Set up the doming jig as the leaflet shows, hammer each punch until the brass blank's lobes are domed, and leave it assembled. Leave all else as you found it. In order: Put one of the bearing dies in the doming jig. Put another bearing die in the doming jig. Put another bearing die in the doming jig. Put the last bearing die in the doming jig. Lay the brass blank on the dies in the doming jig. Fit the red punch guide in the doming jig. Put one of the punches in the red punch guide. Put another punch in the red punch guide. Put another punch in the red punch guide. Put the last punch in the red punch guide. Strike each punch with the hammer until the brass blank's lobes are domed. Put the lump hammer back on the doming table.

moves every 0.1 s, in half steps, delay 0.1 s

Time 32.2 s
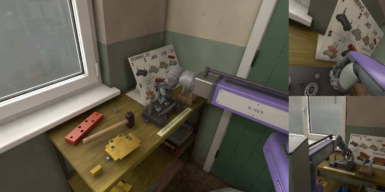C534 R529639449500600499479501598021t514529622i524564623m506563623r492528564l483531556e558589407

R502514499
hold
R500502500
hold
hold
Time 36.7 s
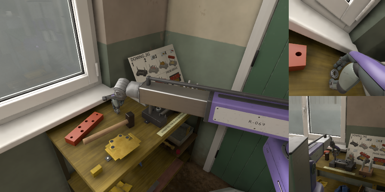C534 R465652440501600498463502593036t515522622i524573623m506573623r491531579l482532570e501599406

Rt500502500i500497500m500499500
Rt500506500i500493500m500495500
Rt500509500m500492500
Rt500511500i500493500m500489500
Rt500505499i500494499m500496500
Rt500501499i500498500m500498500
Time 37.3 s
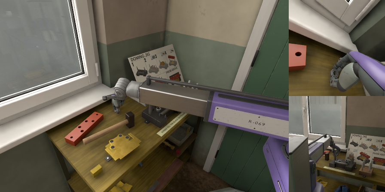C534 R465652440501600498463502593023t515527623i524566623m506564623r491531579l482532570e502599406

Rt500506498i499497500m500499499r500500498
Rt501512497i499495499m500497499r501499496l501500497
Rt501515495i499493498m500495498l502499496
Rt501514496r500499496
Rm500494498r500499496l502499496
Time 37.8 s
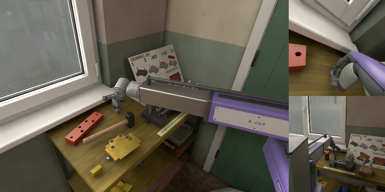C534 R465652440501600498463502593021t515529622i524565623m506564622r492530575l483531567e502599406

R502500499i499492499r500499496l501499496
Rr500499496l501499496
R502496499r500499496l501499496
R502478499500496500500r500499496l501500497
R504460500500490500500
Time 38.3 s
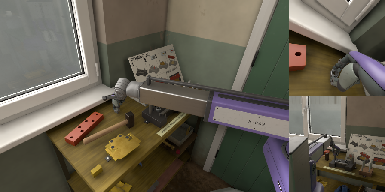C534 R465650440501600498462502592021t515529622i524564623m507564623r492529570l484530560e502598406

R524458501500478500500i498494499r500499496l500500498
R548466499500468500500
R578472500500466500500r500500496l500501498
R598474500500468500500
R602476500500466500500
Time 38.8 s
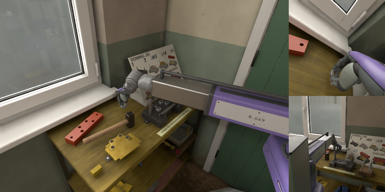C534 R480642440501600499440502580021t515528622i523564623m507564623r492528566l483531557e521591408

R600478499500464500500r500500497
R596480501498464501500
R598480502500462500500
R600480501500464500500
R602482500499466498500
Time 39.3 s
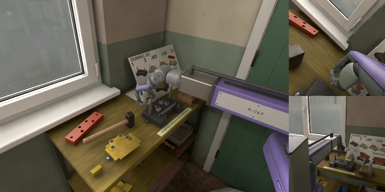C534 R505637440501600499417501555021t515528622i523564623m507564623r492528565l483531556e550587412

R590490501499466498500
R570500501499466498500
R541508500499472498500
R517510499499482498500
R504508500
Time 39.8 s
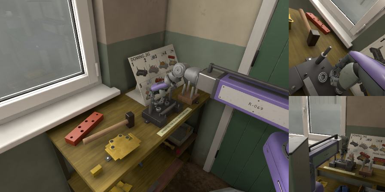C534 R521637440501600500405501532021t515528622i523564623m506564623r492528565l483531556e565587417

hold
R500498500
hold
R500500500500498500500
R500508500
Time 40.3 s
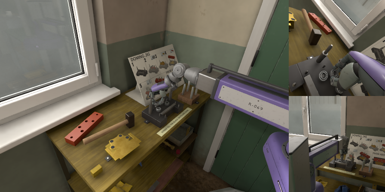C534 R521637440502600499405502531021t515528622i523564623m506564623r492528565l483531556e565587417

R500516500
R502518499
R502514499
R500508500
hold
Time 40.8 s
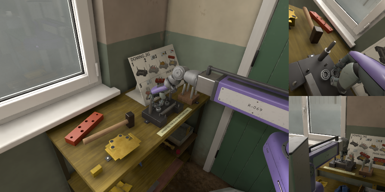C534 R521641440502600499405502531021t515529622i523564623m506564623r492528565l483531556e565590417

R502498499
hold
Rt501510497i500495499m499496498
R502500499t500503499i500498499m500498499r500500499
Rt500499500i500501500m500501500r500500501
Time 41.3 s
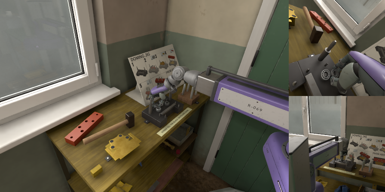C534 R521641440502600499405502531021t515528622i524564623m506564622r492528565l483531556e565590417

R500500500r499500500
Rt500499500i499501500m500501500r500500499
Rt500499500i500501500m500501500r500500499
Rt500497500i500503500m500503500
Rt500493500i500510500m500508500r500500503l500499503
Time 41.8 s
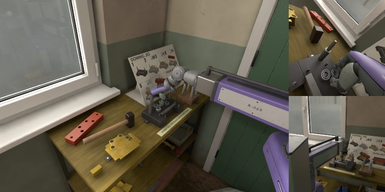C534 R521642440502600499405502531026t515526622i524567623m506566623r492528565l483531557e565590417

Rt500492500i500508500m500510500r499501506l499500505
Rt500495499i500504499l499501510
R502496499t501500500
R502476499t500502500i500499500m500502500r500501503l500501504
R502450499m500499500r500501503l500501502
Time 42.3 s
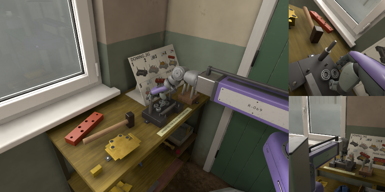C534 R521640440502600500405502531039t515520622i524573623m506576623r491530573l482531565e565589417

R500426500m500498500r500501503l500501502
R500416500t500501500m500497500r500501503l500501502
R502428499r500501503l500501502
R503450501l500500504
R501476502
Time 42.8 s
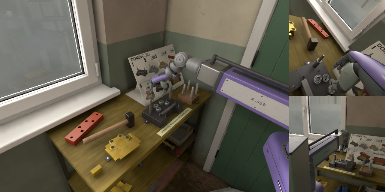C534 R521622440502600500405502531037t515522622i524573623m506573622r491531577l482533568e565574417

hold
hold
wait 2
B499501500
B493507500
B484518500
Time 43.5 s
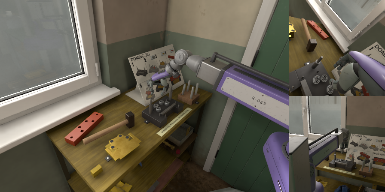C534 R521621440502600499405502531037t515522622i524573623m506573622r491531578l482532570e566574416

B475527500
B473529500
B477524500
B487513500
hold
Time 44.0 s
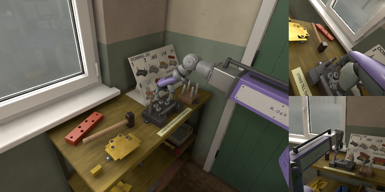C534 R529621423502600500405502531037t515522622i524573623m506573622r491531578l482532570e573574401

hold
B500501500
B498503500
B497503500
B497503500
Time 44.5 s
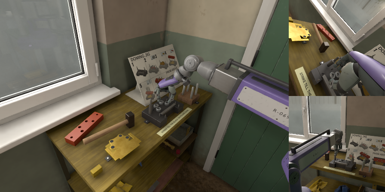C534 R529621422502600499405502531037t515522622i524573623m506573622r491531578l482532570e573574400

B496504500
B495505500
B495505500
B495506500
B495506500
